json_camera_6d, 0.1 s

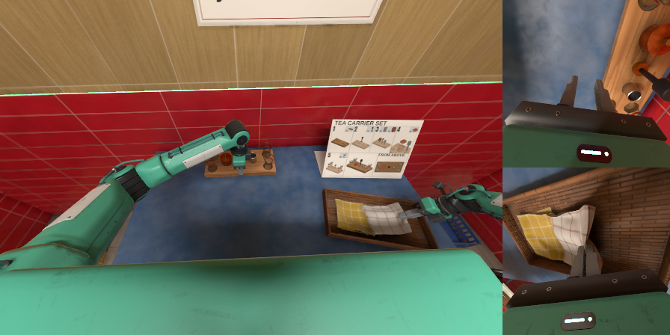R 631 201 695, -43 49 76, 89 38 26, 3. L -46 7 745, 1 60 80, -4 -80 60, 30. Base. Camera 752, 0 -60 -80
{"right": {"position": [0.631, 0.201, 0.695], "rotation": [0.167, -0.785, 0.597, 0.886, 0.385, 0.258], "gripper": 0.003}, "left": {"position": [-0.046, 0.007, 0.745], "rotation": [-0.999, 0.038, -0.013, -0.039, -0.798, 0.601], "gripper": 0.030}, "base": [0.000, 0.000, 0.000]}

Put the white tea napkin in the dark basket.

{"right": {"position": [0.658, 0.215, 0.705], "rotation": [0.167, -0.788, 0.592, 0.857, 0.413, 0.308], "gripper": 0.005}, "left": {"position": [-0.046, 0.008, 0.745], "rotation": [-0.999, 0.038, -0.014, -0.039, -0.798, 0.602], "gripper": 0.030}, "base": [0.000, 0.000, 0.000]}
